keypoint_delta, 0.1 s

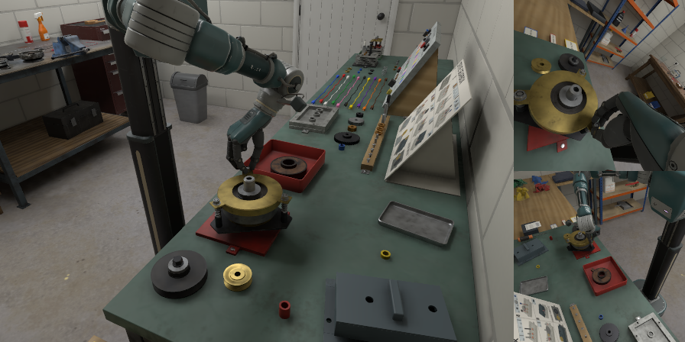R -32 415 729, 0 100 0, -91 0 -42, 6, tips 15 36 124, 24 57 125, 6 58 125, -10 41 64, -21 40 57. Base. Camera 534, -1 51 86, 100 2 0

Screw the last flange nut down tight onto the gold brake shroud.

R500500499496501494504501508t501511497i499496498m500495498r500500497l500500499 B500500500
